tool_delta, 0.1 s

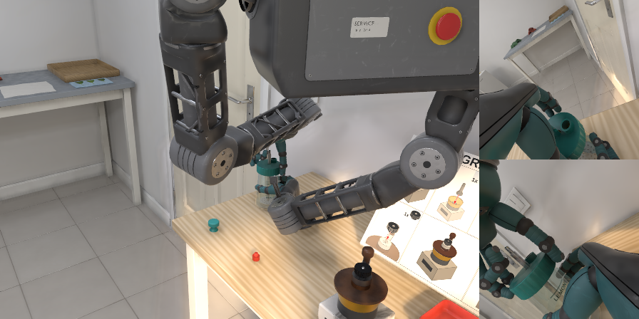R 91 566 1081, -56 24 79, 82 -1 58, 59, tips 15 10 124, 21 82 125, 4 84 125, -13 85 121. L 85 510 1085, 0 100 1, 76 1 -65, 83, tips 15 2 124, 24 -96 125, 6 -96 126, -10 -41 66. Base. Camera 635, 0 41 91, 100 -1 0

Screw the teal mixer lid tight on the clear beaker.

R500500500500500500485t501518498i500489499m500495499r500497501 L500500501500499501496t500496500i500504500m500504500r500500500 B500500500
